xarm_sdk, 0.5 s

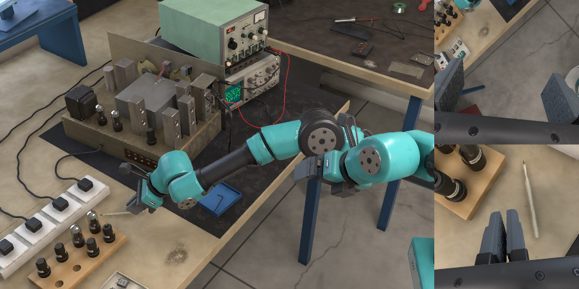R 942 -178 63, 67 12 -73, 18 -98 1, 6. L 462 6 396, 51 -43 -75, -86 -21 -47, 94. Camera 560 804 1161, 11 -75 -65, -99 -12 -2
right.set_servo_cartesian([942.1, -177.7, 63.1, 179.5, -43.1, 10.6])
right.set_gripper_position(51)
left.set_servo_cartesian([461.9, 5.7, 396.4, -148.1, -28.4, -92.6])
left.set_gripper_position(850)

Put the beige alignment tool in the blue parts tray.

right.set_servo_cartesian([986.3, -205.0, 31.7, 179.7, -43.1, 2.0])
right.set_gripper_position(181)
left.set_servo_cartesian([462.0, 5.8, 396.3, -148.1, -28.4, -92.6])
